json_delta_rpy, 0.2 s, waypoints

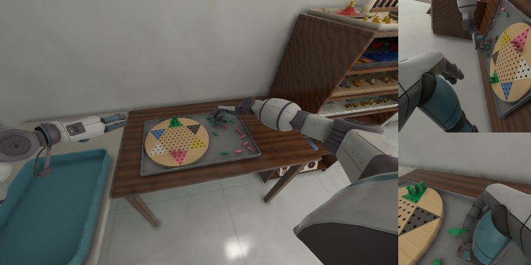R 781 -436 27, -3 64 -77, 100 5 0, 0, tips 24 44 132, 28 70 135, 9 54 85. L 731 112 266, 72 -24 -66, 12 97 -22, 119, tips 21 14 152, 30 -130 154, 6 -130 154. Base. Camera 188 -36 684, 62 -30 -73, -44 -90 0

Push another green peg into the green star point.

{"right": {"position": {"x": 2.1, "y": 5.5, "z": 55.7}, "rotation": {"roll": -1.3, "pitch": -1.6, "yaw": 0.5}, "thumb": {"thumb_x": 1.0, "thumb_y": 3.0, "thumb_z": -1.0}, "index": {"index_x": 0.0, "index_y": -4.0, "index_z": -2.0}, "middle": {"middle_x": 0.0, "middle_y": 0.0, "middle_z": -4.0}}, "left": {"position": {"x": -0.6, "y": 0.3, "z": 0.2}, "thumb": {"thumb_x": 0.0, "thumb_y": -0.1, "thumb_z": 0.0}, "index": {"index_x": 0.0, "index_y": 0.1, "index_z": 0.0}, "middle": {"middle_x": 0.0, "middle_y": 0.1, "middle_z": 0.0}}, "base": {"forward": -0.1, "left": -0.1, "turn_left": 0.0}}
